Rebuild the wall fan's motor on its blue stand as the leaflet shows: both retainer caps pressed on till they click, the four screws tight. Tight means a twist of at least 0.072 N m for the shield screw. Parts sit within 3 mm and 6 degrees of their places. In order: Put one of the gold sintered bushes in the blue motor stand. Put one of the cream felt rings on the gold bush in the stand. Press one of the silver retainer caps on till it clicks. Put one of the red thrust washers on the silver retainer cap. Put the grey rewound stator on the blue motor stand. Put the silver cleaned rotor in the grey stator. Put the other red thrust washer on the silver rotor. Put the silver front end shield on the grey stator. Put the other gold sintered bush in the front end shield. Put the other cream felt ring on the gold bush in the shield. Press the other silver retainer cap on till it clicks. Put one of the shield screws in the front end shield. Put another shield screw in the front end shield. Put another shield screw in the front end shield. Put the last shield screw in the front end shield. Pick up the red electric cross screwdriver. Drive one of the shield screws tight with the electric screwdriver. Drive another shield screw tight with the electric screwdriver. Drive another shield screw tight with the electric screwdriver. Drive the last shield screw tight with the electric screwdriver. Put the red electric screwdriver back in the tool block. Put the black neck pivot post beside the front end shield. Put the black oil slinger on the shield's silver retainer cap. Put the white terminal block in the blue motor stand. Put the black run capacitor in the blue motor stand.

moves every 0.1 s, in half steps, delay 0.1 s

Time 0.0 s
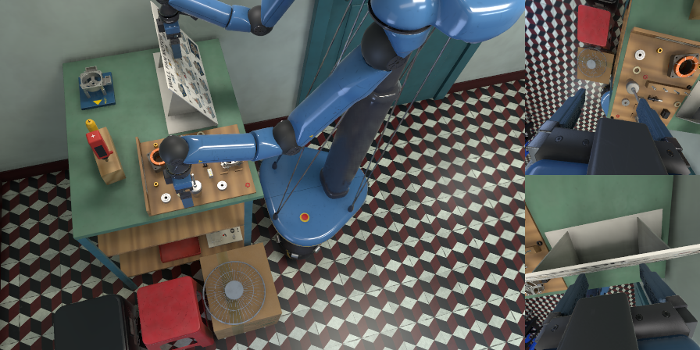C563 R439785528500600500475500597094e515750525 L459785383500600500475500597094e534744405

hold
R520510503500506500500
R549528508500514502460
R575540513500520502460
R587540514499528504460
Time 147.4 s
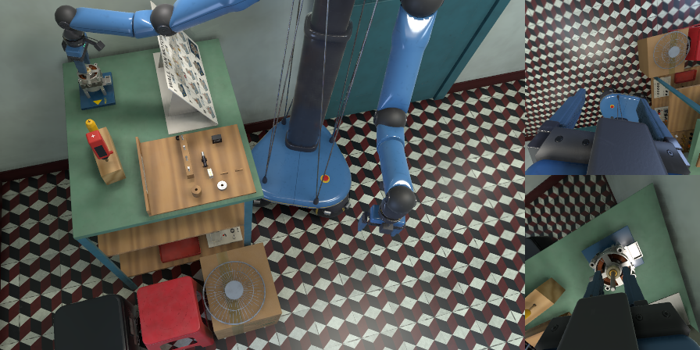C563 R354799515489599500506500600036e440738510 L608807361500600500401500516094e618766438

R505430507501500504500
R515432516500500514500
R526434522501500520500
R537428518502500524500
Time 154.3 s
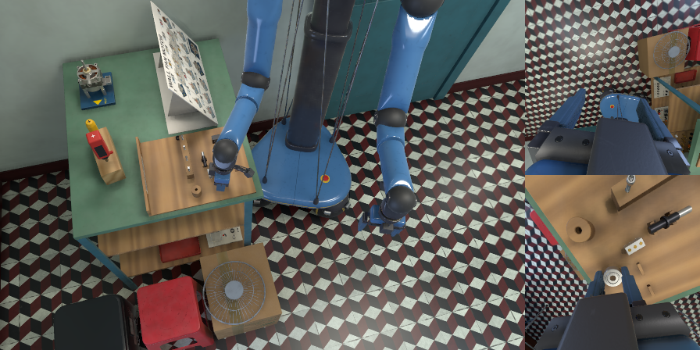C563 R480827410489599500506501600033e511779486 L608807361500600500401500516094e618766438

R417440500496500503500
R412438496496500503500
R412438496497500505500
R412438496495500505500
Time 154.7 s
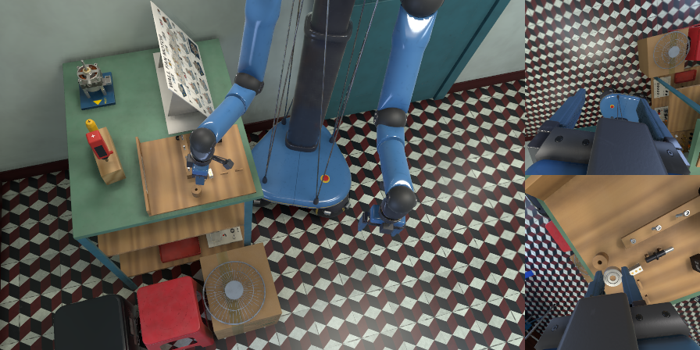C563 R461814410488599497506504600033e504777480 L608807361500600500401500516094e618766438

R414436496495500505500
R412436496497500505500
R412438496499500504500
R413438498499500504500
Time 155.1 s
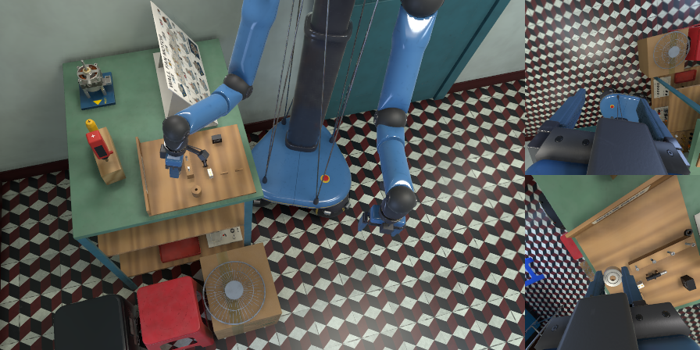C563 R441800409485599494506507600033e494772472 L608807361500600500401500516094e618766438

R413438500499500504500
R413438500499500504500
R412440505499500504500
R411442511499500504500
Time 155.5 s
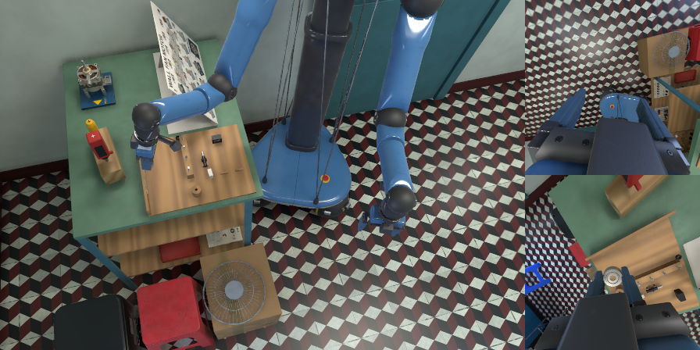C563 R422787409482598493506508599033e481764466 L608807361500600500401500516094e618766438

R410444517
R409448523500500502500
R411456535
R414462545502500502500
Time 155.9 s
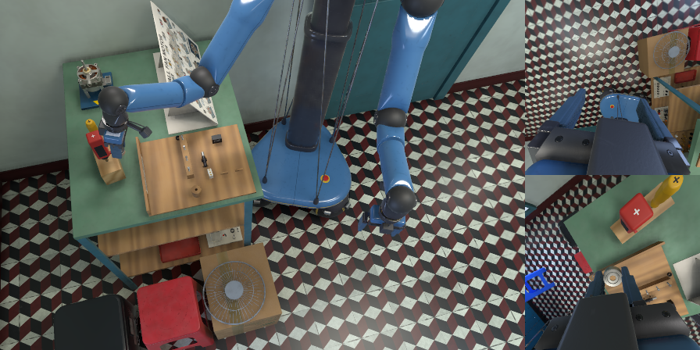C563 R402776414481598493506508600033e468754464 L608807361500600500401500516094e618766438

R418468558
R422474568502502502500
R428484577502502502500
R435490584504500499500
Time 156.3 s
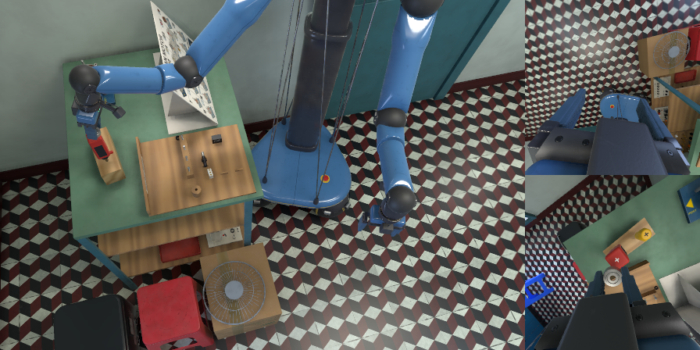C563 R386770427481598495506507600033e459749467 L608807361500600500401500516094e618766438

R442498589
R446502592504500499500
R453504595504500497500
R457506596504500497500
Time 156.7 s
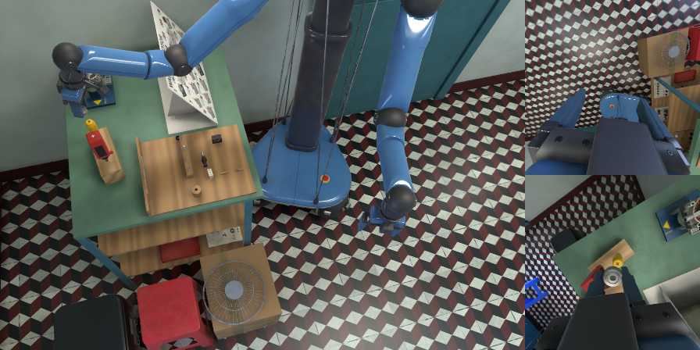C563 R372771449482598497506504600033e450745478 L608807361500600500401500516094e618766438

R460510600504500497500
R464514599504500497500
R468516601502500498500
R472518600502500498500
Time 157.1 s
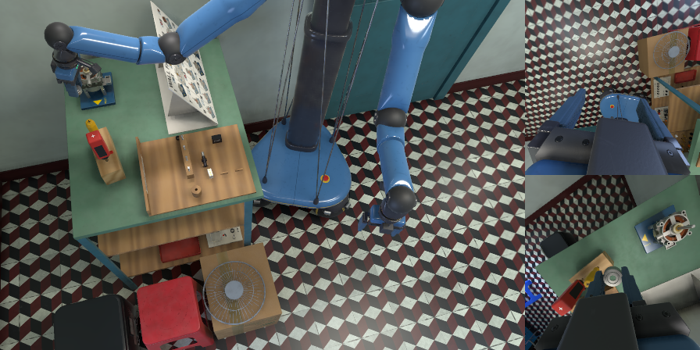C563 R365773468484599499506502600033e447744486 L608807361500600500401500516094e618766438

R474520600501500496500
R476524601501500496500
R480528601
R482530598502502498500
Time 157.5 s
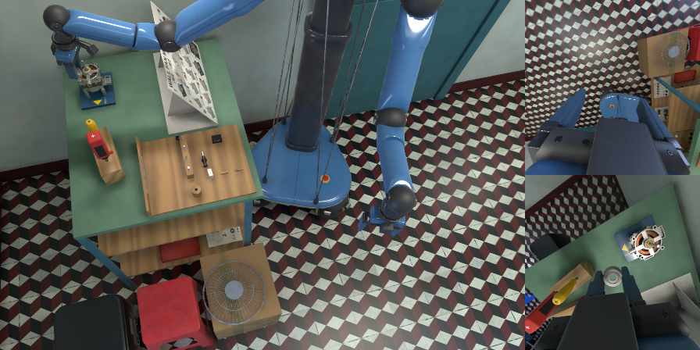C563 R359778491488599500506501600033e443742497 L608807361500600500401500516094e618766438

R484532596
R485532592502500498500
R488526571
R491516546500500500500
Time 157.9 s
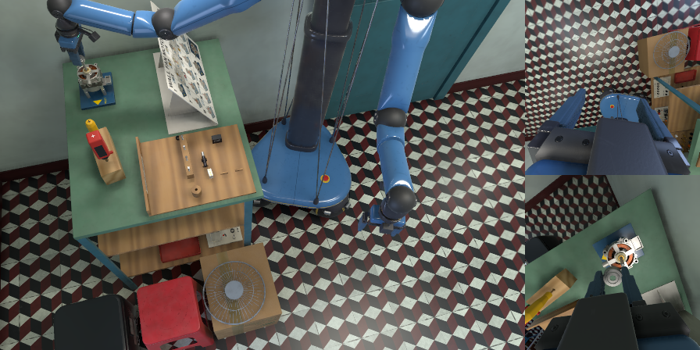C563 R355786513490599500506500600033e440738509 L608807361500600500401500516094e618766438

R497508521
hold
hold
hold
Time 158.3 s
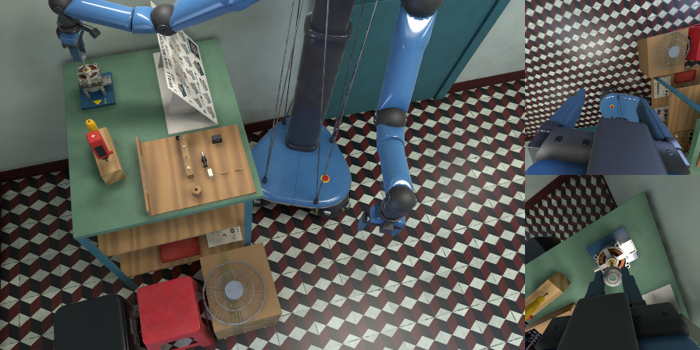C563 R355787516489599500506500600033e440738510 L608807361500600500401500516094e618766438

hold
hold
hold
hold
hold
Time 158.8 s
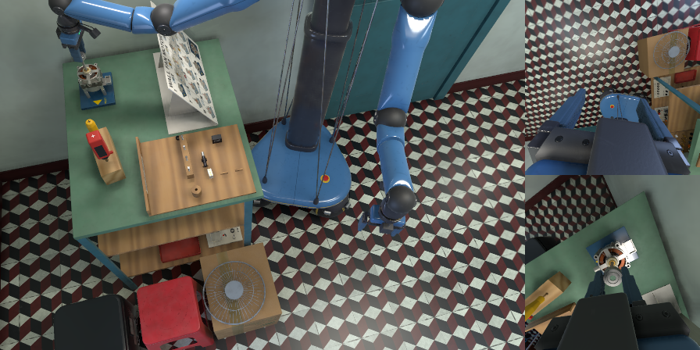C563 R355787516490599500506500600033e440738510 L608807361500600500401500516094e618766438

hold
R500518500
R500536498
R500534498
R500526500
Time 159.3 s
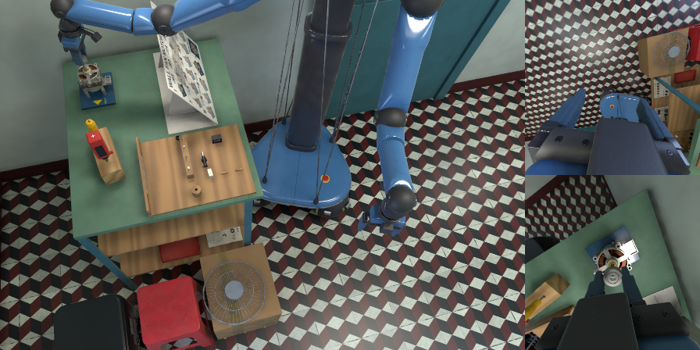C563 R354793515490599500506500600033e440738510 L608807361500600500401500516094e618766438

R500538500
R502556500
R500544500
R500524500
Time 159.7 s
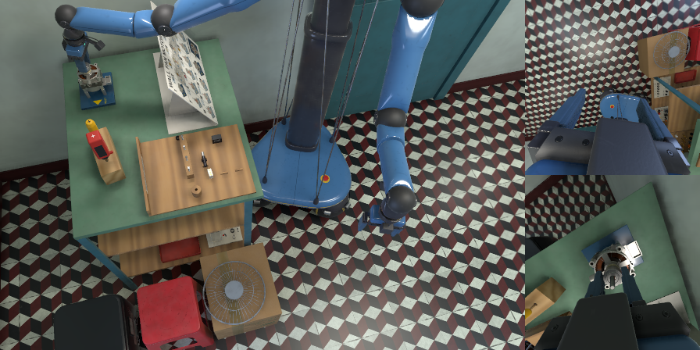C563 R355802515490599500506500600033e440738510 L608807361500600500401500516094e618766438

R500514500
R500514500
R500514500
R500514502
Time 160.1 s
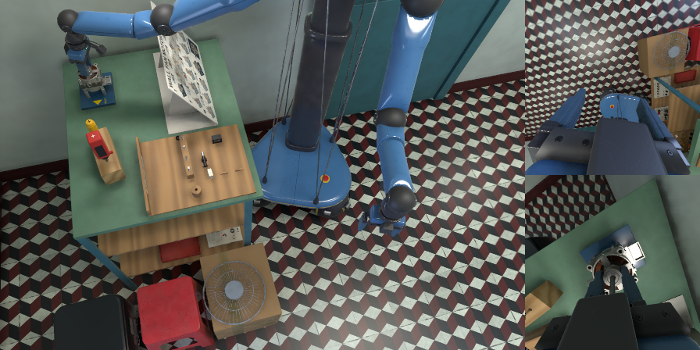C563 R354805515489599500506500600033e440737510 L608807361500600500401500516094e618766438

R502516502
hold
hold
hold
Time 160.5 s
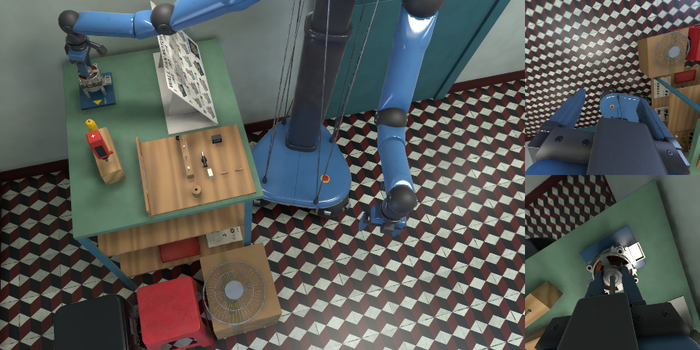C563 R354805515489599501506500600033e440737510 L608808361500600500401500516094e618766438

R500508500
R500502500
R500498502
R500492502
hold
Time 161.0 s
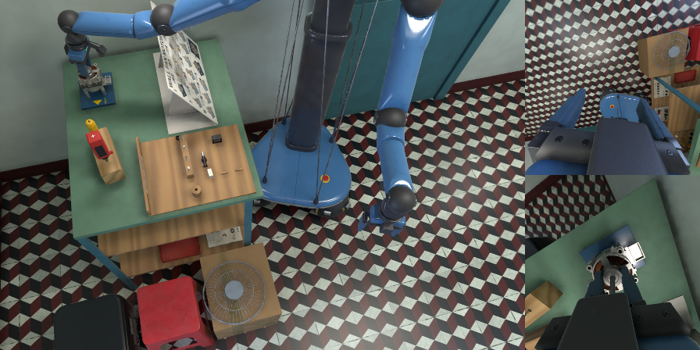C563 R354805515490599500506500600033e440738510 L608807361500600500401500516094e618766438

hold
hold
hold
hold
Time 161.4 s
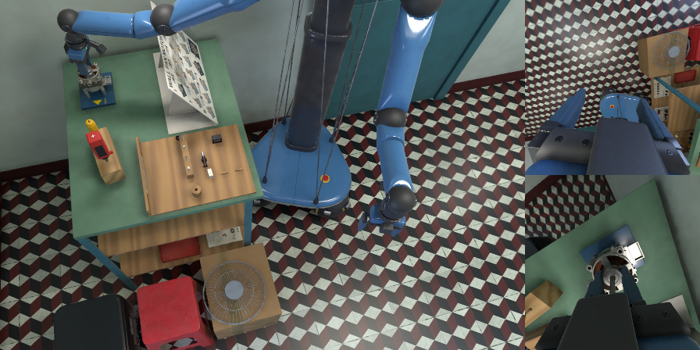C563 R354805515490599500506500600033e440738510 L608807361500600500401500516094e618766438

hold
hold
hold
hold
hold
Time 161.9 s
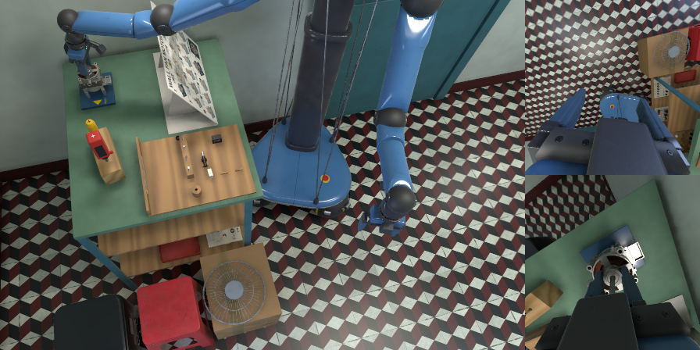C563 R354805515490599500506500600033e440738510 L608807361500600500401500516094e618766438

R500504500
R500508500
hold
R500500500500500500510
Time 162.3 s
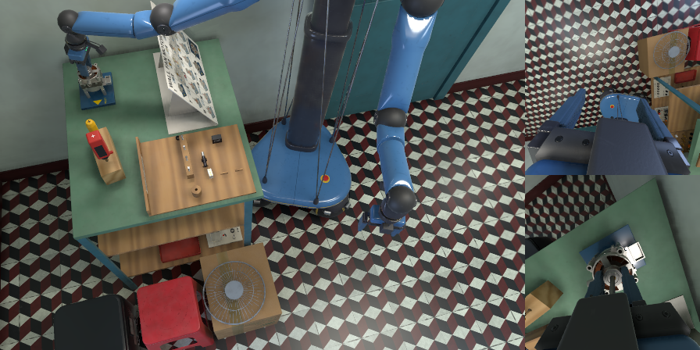C563 R354805515489599501506500600033e440737510 L608807361500600500401500516094e618766438

R500498500500500500507
hold
hold
hold
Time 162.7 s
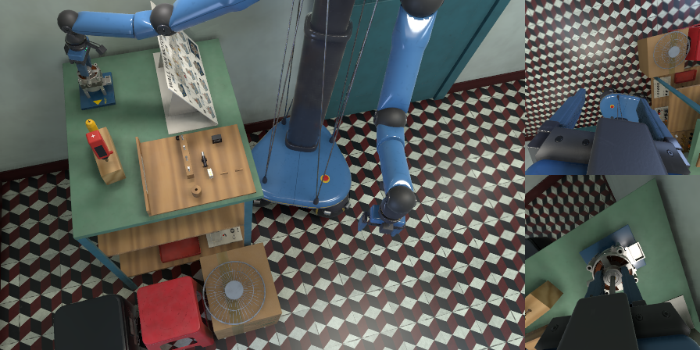C563 R354805515489599501506500600040e440738510 L608807361500600500401500516094e618766438

hold
R502496502
R500470500
R500444500
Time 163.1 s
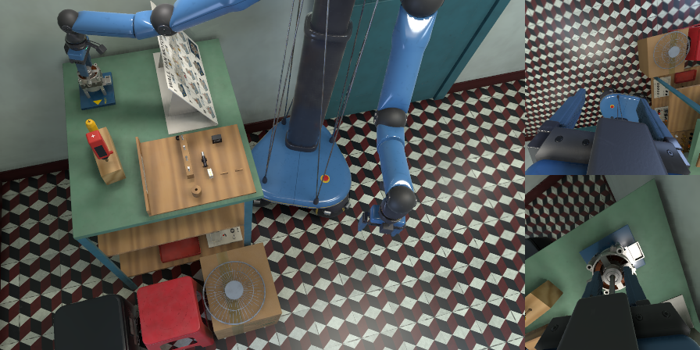C563 R355804515490599501506500600040e440738510 L608807361500600500401500516094e618766438

R502430500
R503432495
R511442466500504500500
R519452432500508502500
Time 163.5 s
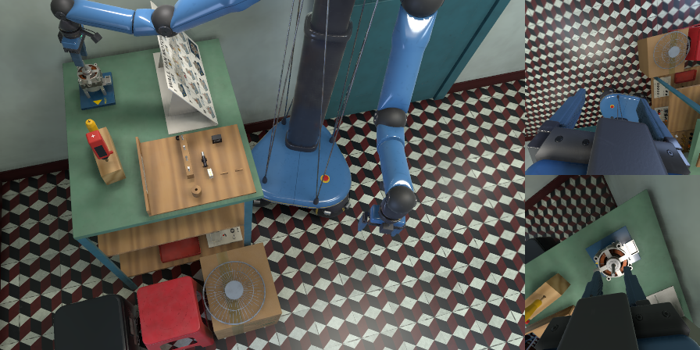C563 R355788512489599501508500600040e441740508 L608807361500600500401500516094e618766438

R524458411500512502500
R522458401500514502500
R518460400501514504500 L500500500
R518464400501514504482
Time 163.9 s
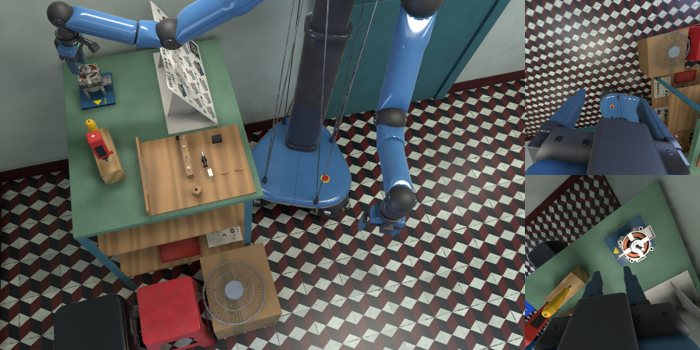C563 R359780494487599502516500599040e444743501 L608807361500600500401500516094e618766438

R518468400499516504500
R516470400499518506500
R517472398499518508500
R521474397497518509500
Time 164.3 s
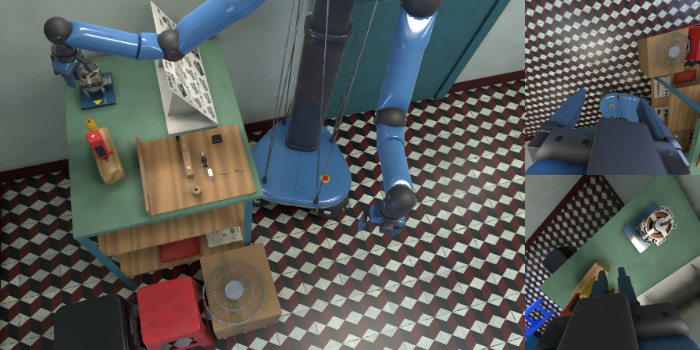C563 R363773472482598504529501596022e446744489 L608807361500600500401500516094e618766438

R530478398497518509500
R536480403498520511500
R552488408496520511500
R566498420494520511500
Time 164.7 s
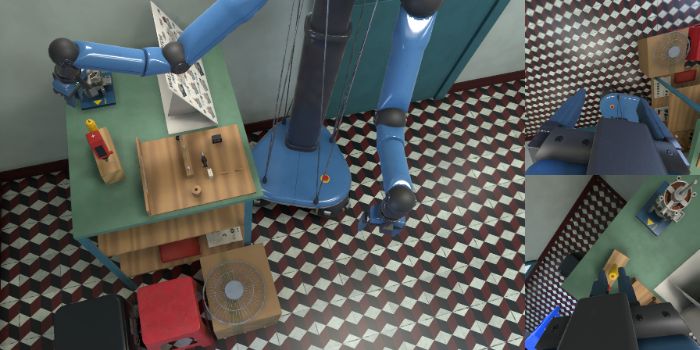C563 R370768449476597505542506590022e450744477 L608807361500600500401500516094e618766438

R579512440494518511500
R588524459494518511500
R592538479491520510500
R592550493493520509500
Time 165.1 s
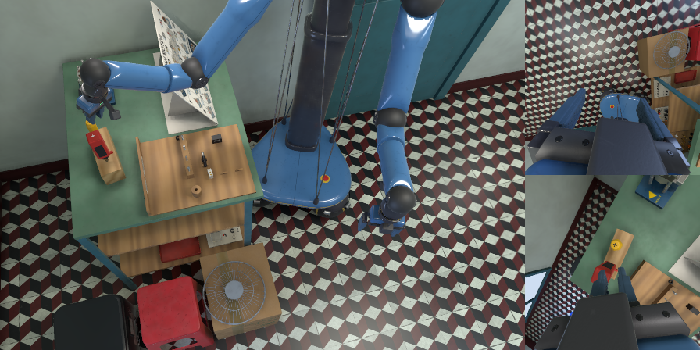C563 R388772437468595505554515583022e463755471 L608807361500600500401500516094e618766438

R588560504495518507500
R585568508494518503500
R580570517498518500500
R581572523502516498500
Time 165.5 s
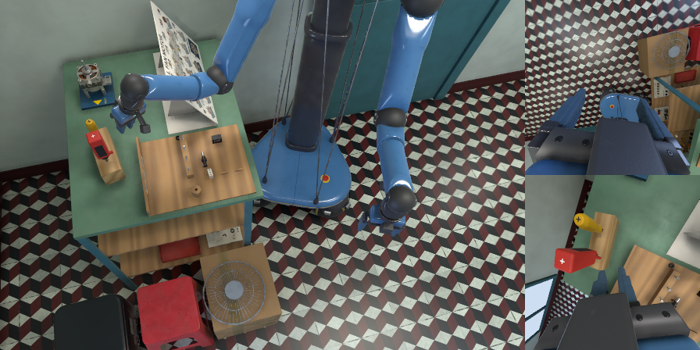C563 R410787438464593506566521572022e485771479 L608807361500600500401500516094e618766438

R580572529503516493500
R579570535506516489500
R580568539510514486500
R580566543510512484500
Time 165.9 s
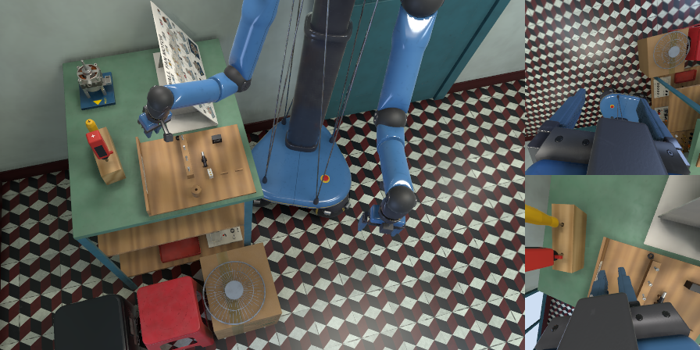C563 R428803446472595514575513565022e499778488 L608807361500600500401500516094e618766438

R577560546510508484500
R568554545510504486500
R551540536507502491500
R532524523503500495500
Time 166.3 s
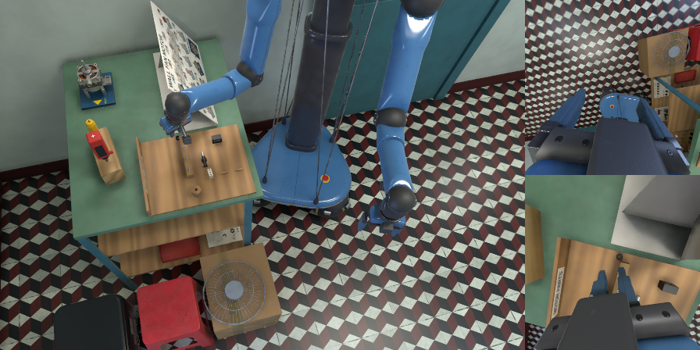C563 R442815455481596521579501562022e508781496 L608807361500600500401500516094e618766438

R516510510502500498500
hold
hold
hold
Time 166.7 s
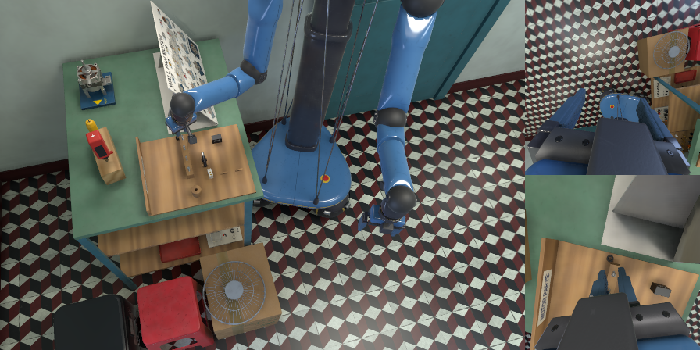C563 R444816456482596522579500562022e510781498 L608807361500600500401500516094e618766438

hold
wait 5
R500504500
R500510502
R500524502
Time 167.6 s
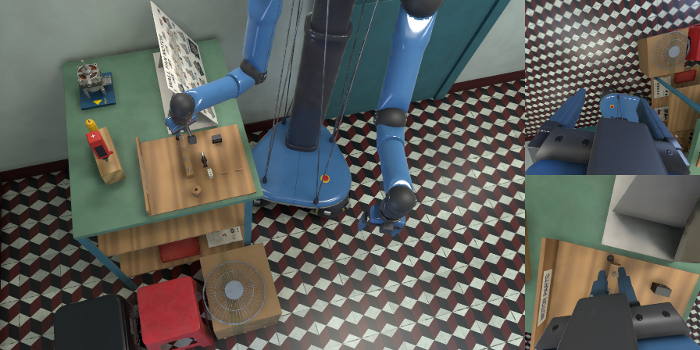C563 R444816456482596522579500562022e510781498 L608807361500600500401500516094e618766438

R500536500
R500526500
R500510500
hold
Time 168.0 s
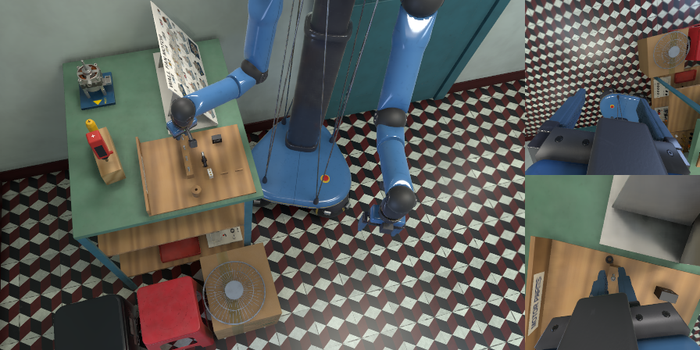C563 R444822456482596522579500562022e511781498 L608807361500600500401500516094e618766438

R500498502500500500478
hold
R500500500
hold
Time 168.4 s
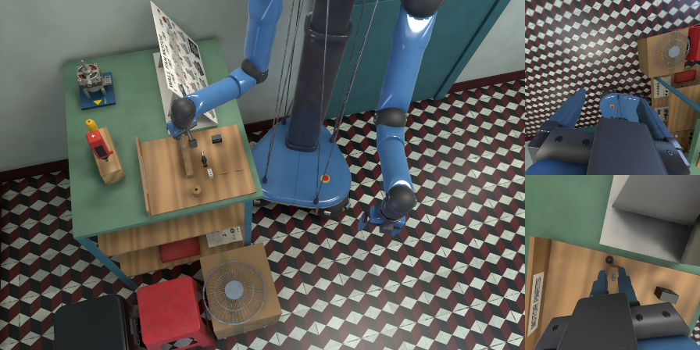C563 R444822457482596522579500562012e511781499 L608807361500600500401500516094e618766438

hold
hold
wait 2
R500480500
R500460500
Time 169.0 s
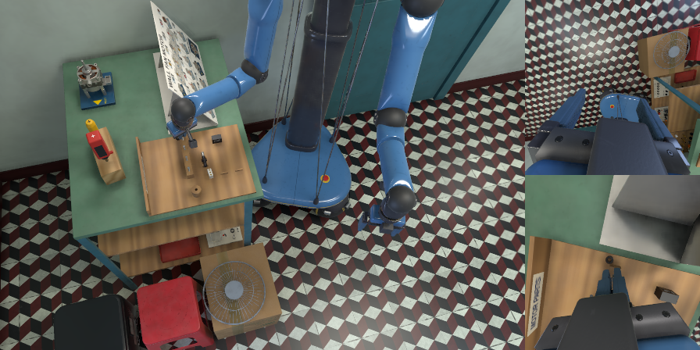C563 R444822457482596522579500562008e511781498 L608807361500600500401500516094e618766438

R500450502498500502500
R498450498495500507500
R478448475490500516500
R453442451485500521500
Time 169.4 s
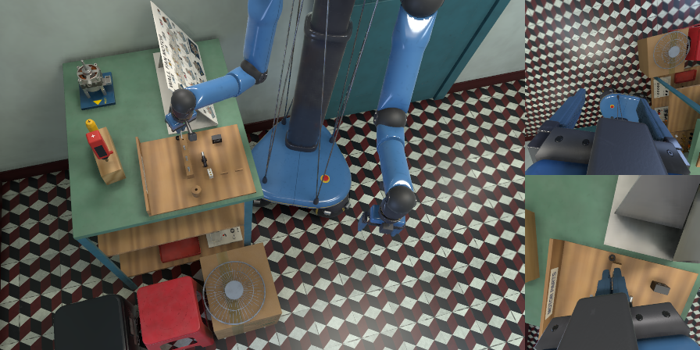C563 R444811456478596519578505562008e510781498 L608807361500600500401500516094e618766438

R440436443485498521500
R434432446489494518500
R431430451492490513500
R428428459494490511500
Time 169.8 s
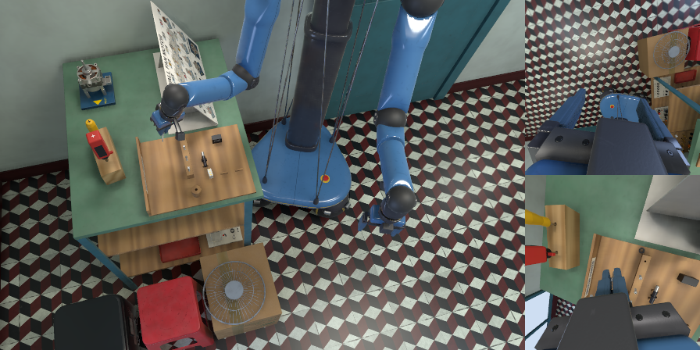C563 R428795442463593508574523564008e500778487 L608807361500600500401500516094e618766438

R427428465496488511500
R426428472500486510500
R424428480503486508500
R421430487503486506500
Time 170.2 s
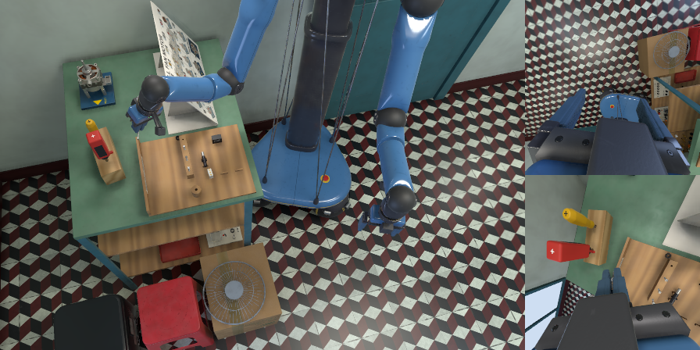C563 R414781436457590504566528569008e490773480 L608807361500600500401500516094e618766438

R418432495505484503500
R417434502507484503500
R414438508508484501500
R414442516508484501500
